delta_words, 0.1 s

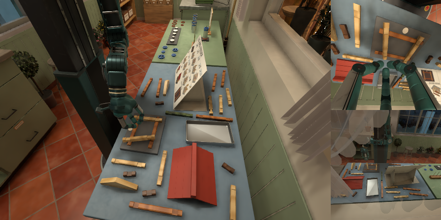R -137 511 433, 25 97 6, 38 -16 91, 9, tips 0 -14 152, 10 6 152, -10 6 152. Base. Camera 666, -2 71 70, 100 3 0

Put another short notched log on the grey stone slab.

R left 1 down 11 near 1 tipaway 4 cw 19 tipright 3 open 38t500483500i517510500m482510500 B500500500
